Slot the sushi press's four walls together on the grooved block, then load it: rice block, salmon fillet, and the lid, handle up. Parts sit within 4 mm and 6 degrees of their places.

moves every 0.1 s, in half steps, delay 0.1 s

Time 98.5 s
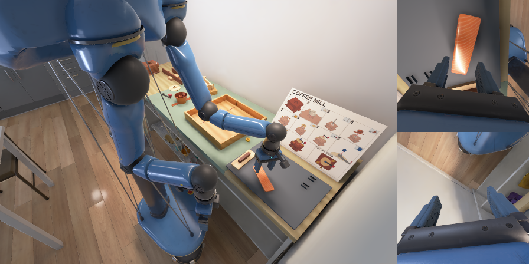C541 R501663321500600500515500599094e434628356 L570671375500600500402500481054e507620424

L503516499
L502528501
L500536500
L500536500
L500532500
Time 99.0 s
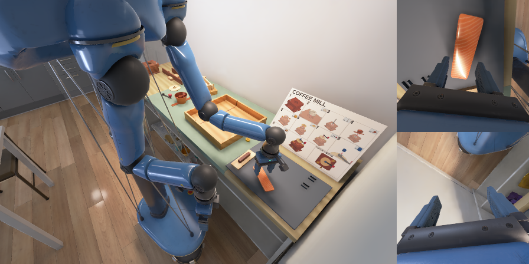C541 R501663321500600500515500599094e434628356 L570677374500600500402500481054e507620424

L500524500
L500516500
L500508500
hold
hold
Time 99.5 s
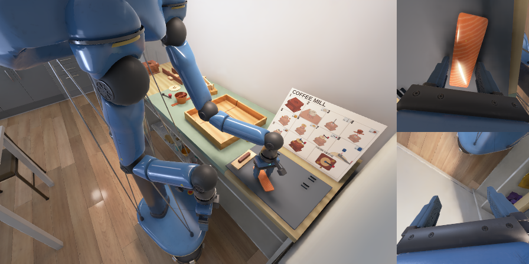C541 R501663321500600500515500599094e434628356 L570683374500600500402500481054e507620424

hold
L500498500500502500497
L500500500500502500496
L500500500
hold
L500498500500500500497
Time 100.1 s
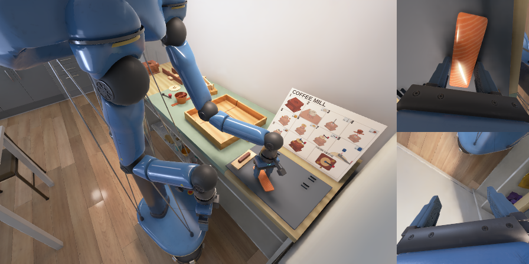C541 R501663321500600500515500599094e434628356 L570683374500600500402500482050e507620424

hold
L500500500500500500497
hold
L500500500500500500497
hold
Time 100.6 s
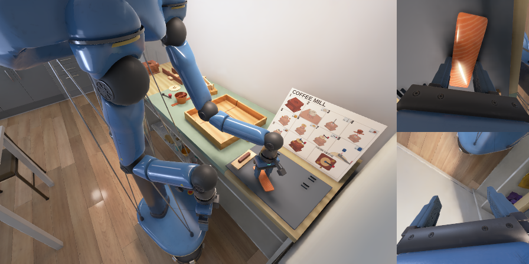C541 R501663321500600500515500599094e434628356 L570683374500600500402500482044e507620424

hold
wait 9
L500488500
L500474500
L497452501
L499432502
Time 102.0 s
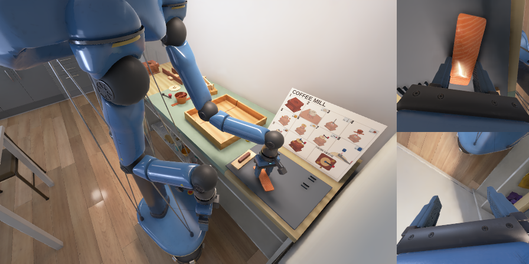C541 R501663321500600500515500599094e434628356 L570680374500600500402500482044e507620424

L497416510
L494406522499498497500
L491414540496498494500
L490430557494500490500
L486446573490500484500
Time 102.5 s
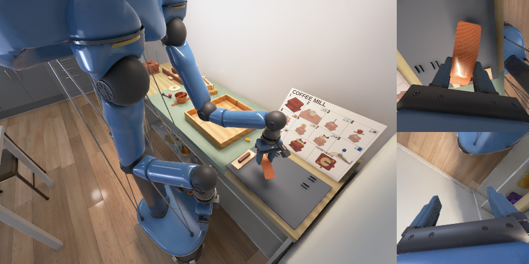C541 R501663320500600500515500599094e434628356 L569658379503600498402502481044e506622426

L486458589489498481500
L483474599493498483500
L483486603497498488500
L483494603500496491500
L482498605504496493500
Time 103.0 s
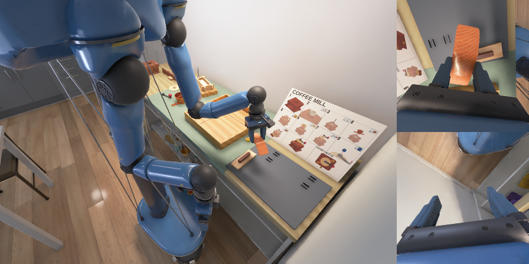C541 R501663321500600500515500599094e434628356 L565648403518598491403515479044e492629441

L481502607504496495500
L481502607506496496500
L480502608508496497500
L480502608508496497500
L479502608508496497500
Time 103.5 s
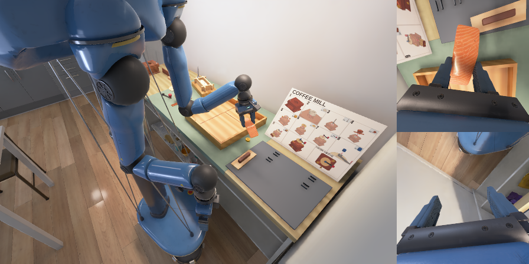C541 R501663321500600500515500599094e434628356 L560647432523597495405521477044e479631449

L477500607510496498500
L477500607509496500500
L476502608509496500500
L476502608511494501500
L474502608510494503500
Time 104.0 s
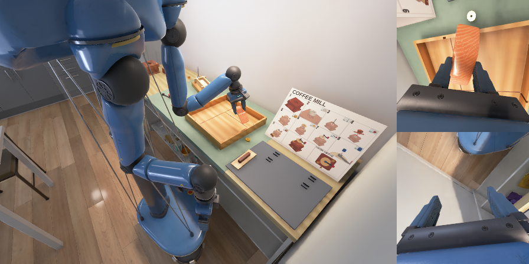C541 R501663321500600500515500599094e434628356 L553647462524597502406524475044e471632450

L472502607510496503500
L471502606509496504500
L469502605509496504500
L468500607508496506500
L466500606508496506500
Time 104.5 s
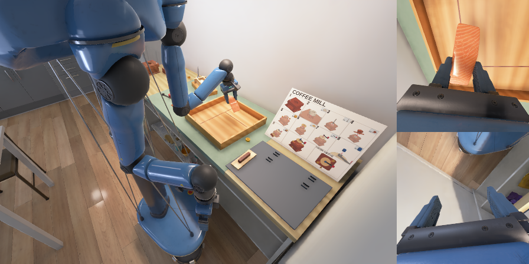C541 R501663321500600500515500599094e434628356 L545647490522597511407524473044e473632451

L466502606508496506500
L464502605505494507500
L463500602504494506500
L463500602504496506500
L463502604503496508500
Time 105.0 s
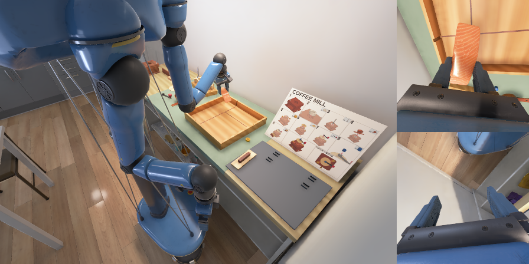C541 R501663321500600500515500599094e434628356 L536647519516597516407520470044e480631459

L461502603501496507500
L460500601498496508500
L458500600496496507500
L458500600495496506500
L459500598492498507500
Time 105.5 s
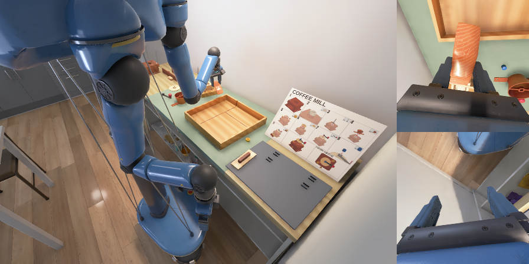C541 R501663321500600500515500599094e434628356 L525647546509598515407514466044e486627475

L459500598489498508500
L457500597487498509500
L458500595485498508500
L460500596488498505500
L462500595494498504500
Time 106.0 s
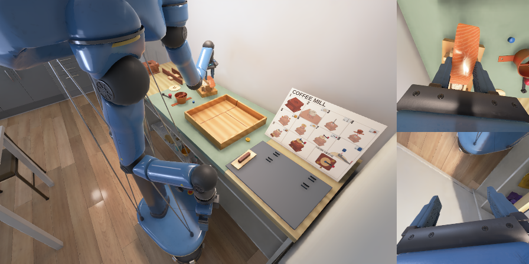C541 R501663321500600500515500599094e434628356 L513648573501600503407503464044e489616499

L467500586
L473500574
L482500551
L490500531
L497500514
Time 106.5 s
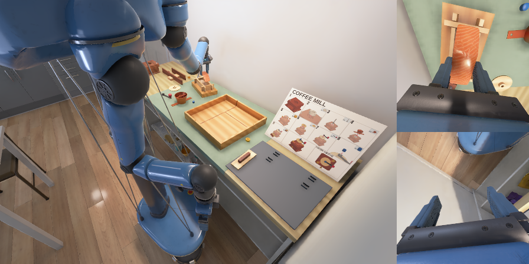C541 R501663321500600500515500599094e434628356 L505648594500600500407500463044e488601517

L500498504
hold
hold
L498514504
L497528505
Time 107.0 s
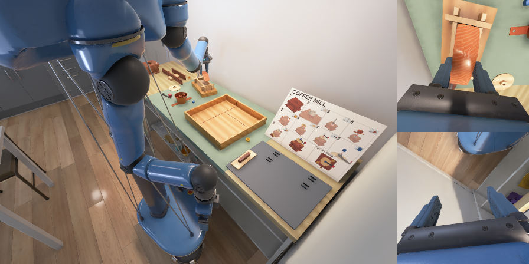C541 R501663321500600500515500599094e434628356 L505648596500600501407500463044e488600518

L497534505
L498536504
L498534504
L496530507
L495524511
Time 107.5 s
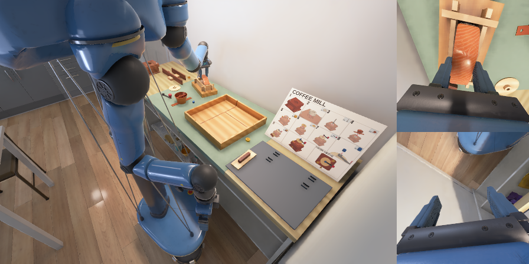C541 R501663321500600500515500599094e434628356 L504657597500600500407500463044e488599519

L495520511
L496520509
L496518507
L500512504
L499510502
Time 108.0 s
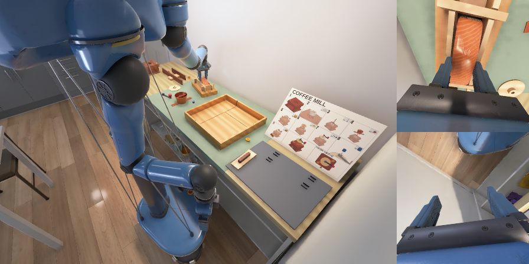C541 R501663321500600500515500599094e434628356 L503664600500600500407500463044e487596522

L500506500
hold
hold
hold
L500500500500500500510
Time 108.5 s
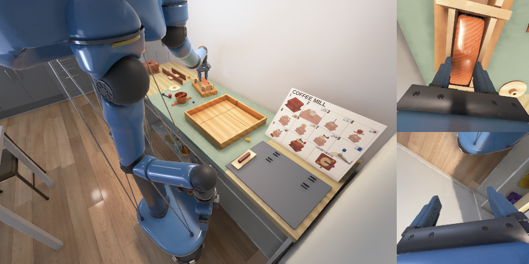C541 R501663321500600500515500599094e434628356 L503665600500600501407500463044e487595522

hold
hold
hold
hold
hold
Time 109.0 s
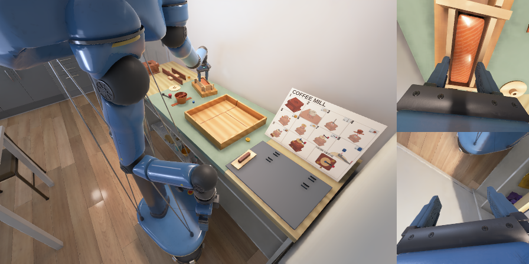C541 R501663321500600500515500599094e434628356 L503665600500600501407500463054e487595522

L501494498
L500484496
L505478480
L513480455
L522486428498502499500
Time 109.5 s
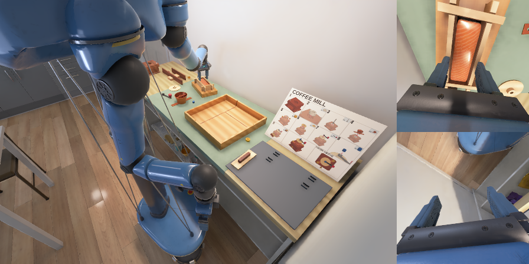C541 R501663321500600500515500599094e434628356 L504662597500600501407500463054e487598520

L529494409498506499500
L536498399500510500500
L537500398500514500500
L537500398497518501500
L537502398497520501500
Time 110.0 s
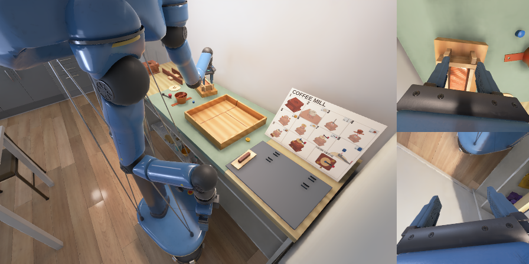C541 R501663321500600500515500599094e434628356 L513660572500600501404501471054e488616499

L537502398498522499500
L535500397498524499500
L537500398501524498500
L537502398505522498500
L535502397506522496500
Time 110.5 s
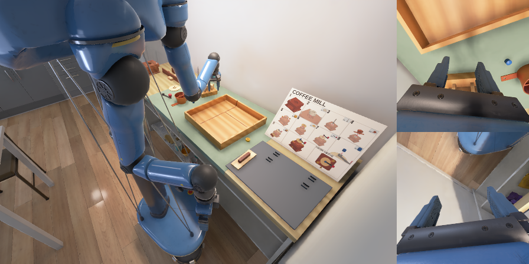C541 R501663321500600500515500599094e434628356 L523660544501600502400501492054e487626478

L534500399504524495500
L533500400502524496500
L532500398501522498500
L530500397501522498500
L529500396499524497500
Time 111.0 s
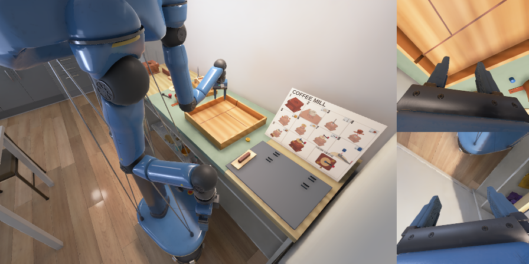C541 R501663321500600500515500599094e434628356 L532660515504600506401503514054e480631459

L527500395499524497500
L527502395498522499500
L524502396498522499500
L522500395496524498500
L522500395496524498500
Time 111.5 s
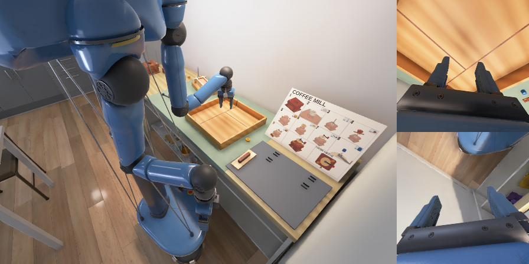C541 R501663321500600500515500599094e434628356 L539660486507600505407505536054e471632449

L523500393496522498500
L521502392496522500500
L519500393497524501500
L519500393498524499500
L520500392496522498500
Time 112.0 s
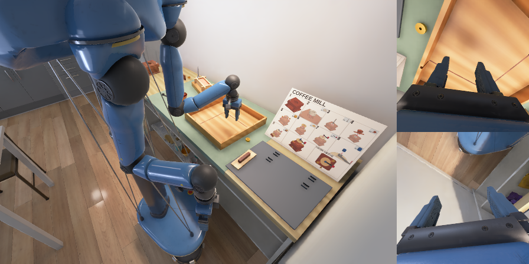C541 R501663321500600500515500599094e434628356 L545660457508600502417505555054e466631450

L517500393496522500500
L517500393497524501500
L515502392497522501500
L516502390497518501500
L517506393498514504500
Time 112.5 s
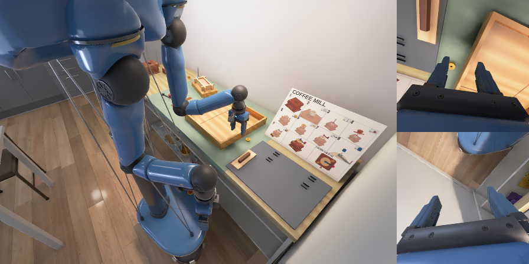C541 R501663321500600500515500599094e434628356 L549660427507600499430506571054e472632451

L517510393499512506500
L515514401501508507500
L514522418503504508500
L511524441501502507500
L507524468
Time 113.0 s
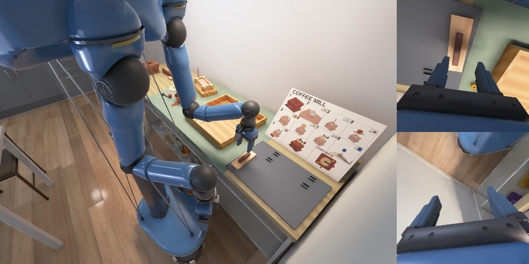C541 R501663321500600500515500599094e434628356 L552665402501600500436501577054e486630443

L504516487
L502508496
hold
hold
hold
hold
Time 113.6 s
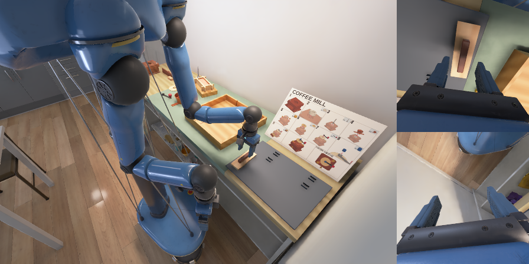C541 R501663321500600500515500599094e434628356 L553668399500600500436501577054e488630441

L500506500500500500483
L500514500
L500526500
L500536500
L500538500
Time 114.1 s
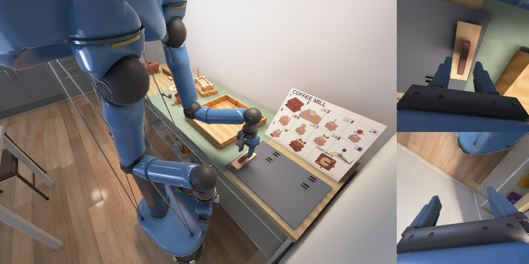C541 R501663321500600500515500599094e434628356 L553671399500600500436500577038e488630441

L500532500
L500524500
L500516500
hold
hold
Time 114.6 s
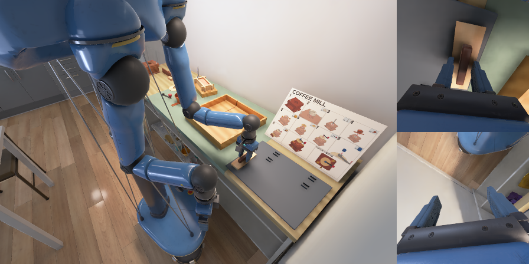C541 R501663321500600500515500599094e434628356 L553679399500600500436501577037e486630442

L500500500
hold
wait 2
L500498500502500501463
hold
L500500500
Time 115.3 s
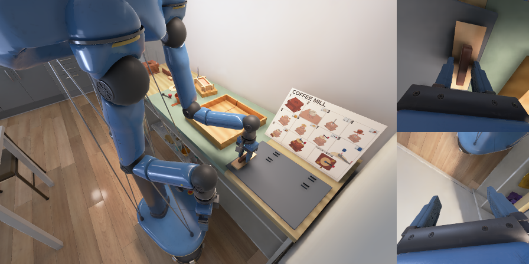C541 R501663321500600500515500599094e434628356 L553679399500600500436500577035e487630442

hold
hold
hold
L500494500
L500484500
L499466502
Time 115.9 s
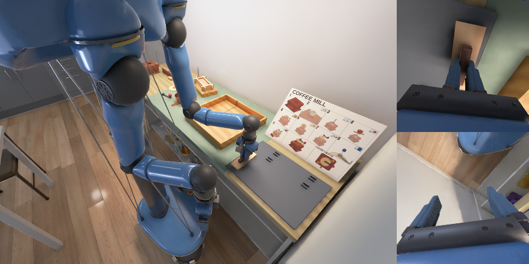C541 R501663321500600500515500599094e434628356 L553679399500600500436500577016e487630442

L498446504
L498430517497500496500
L499418535494498490500
L496424558492496485500
L495438578493492483500
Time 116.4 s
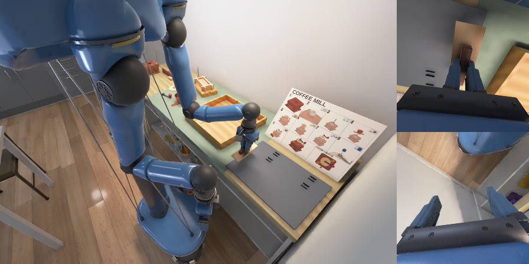C541 R501663320500600500515500599094e434628356 L553663403504600498436504576016e486630443

L496456594494488484500
L496472603497486488500
L499484606502482492500
L498494608504478495500
L497500610504478497500
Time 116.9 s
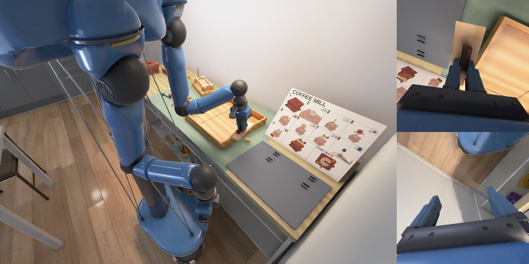C541 R501663321500600500515500599094e434628356 L552652428517598494429517568016e474632450

L497502610503478499500
L496500609504476500500
L495500611506476501500
L493502610504476500500
L490502611504476500500
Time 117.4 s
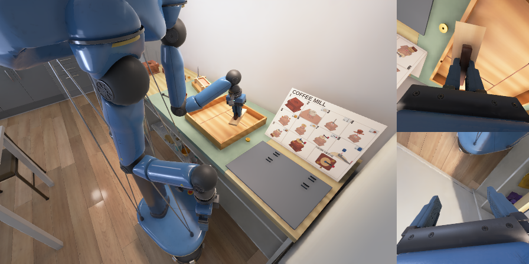C541 R501663321500600500515500599094e434628356 L551651458519598501416516552016e470632450

L489502610504476502500
L486502611504476502500
L482502609504476502500
L480500608503476504500
L476500608501478503500
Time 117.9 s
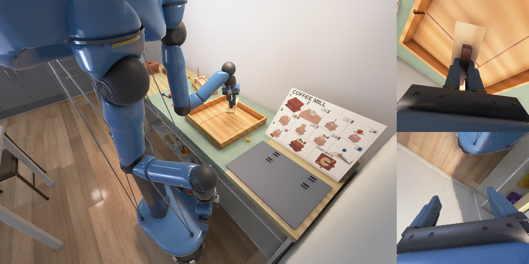C541 R501663321500600500515500599094e434628356 L547652488518598507407515532016e474632452

L474502608501478503500
L472502607501476503500
L469500605501476503500
L464500605499478502500
L463502604498478504500
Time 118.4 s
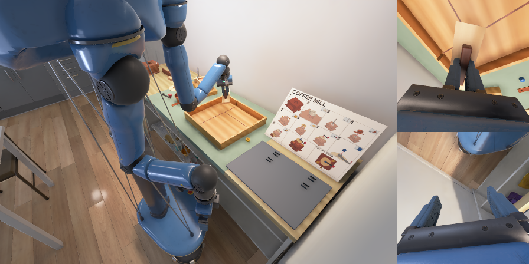C541 R501663321500600500515500599094e434628356 L540651517514599510401513511016e482631461

L462502601496476503500
L458500600496476503500
L455500601496478505500
L454500598493478505500
L453500597494478504500
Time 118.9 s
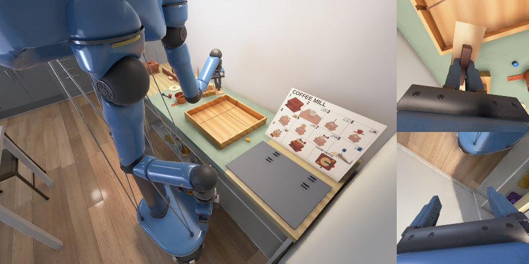C541 R501663321500600500515500599094e434628356 L528652545509599508401510490016e487627477

L453500597496478503500
L453500597500478500500
L453500597501480498500
L453500597502484501500
L454502598502488501500
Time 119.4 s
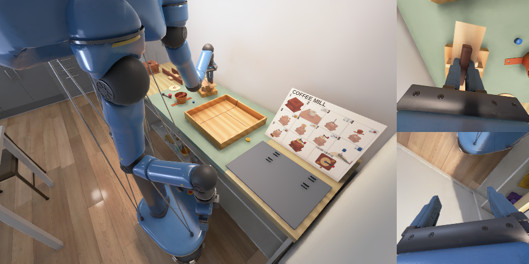C541 R501663321500600500515500599094e434628356 L515652572507600506405508470016e488618496

L460504592503492499500
L467508582
L476510562502498501500
L488510539
L495508520
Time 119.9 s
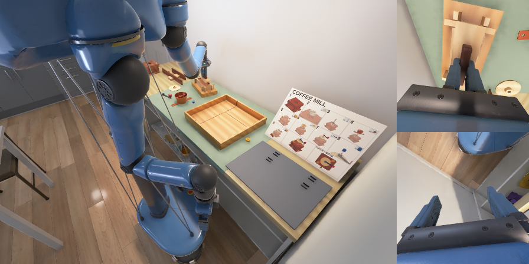C541 R501663321500600500515500599094e434628356 L505654595506600507407509463016e485606513

hold
hold
hold
hold
L500508500
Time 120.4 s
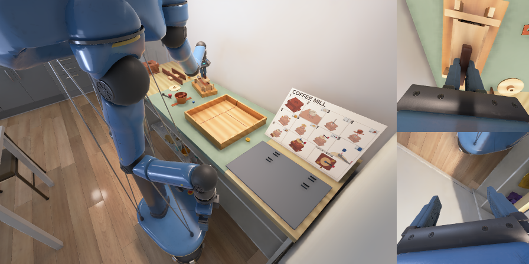C541 R501663321500600500515500599094e434628356 L504655597506600507407509463016e485604515

L500516500
L500520500
L500518500
L498514499
L499508497
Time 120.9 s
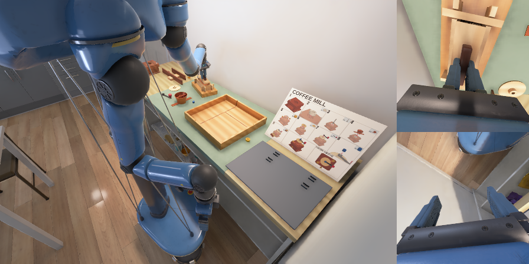C541 R501663321500600500515500599094e434628356 L504659597506600507407508463016e485604515

L498506495
L498504495
L497504496
L501504498496498503500
L502508501493498505500
